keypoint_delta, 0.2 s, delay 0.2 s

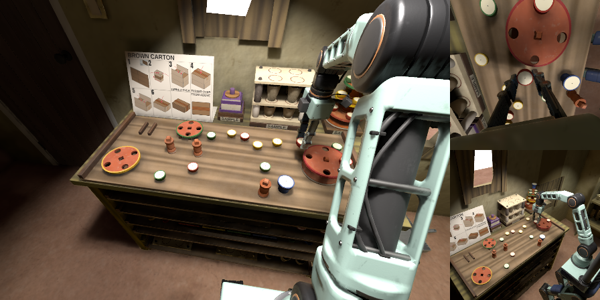R 285 480 533, 0 100 0, 3 0 -100, 38. Base. Head 8 45. Camera 605, 0 71 71, 100 0 0

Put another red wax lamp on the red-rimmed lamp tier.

R526504469497500488502500509 E500500
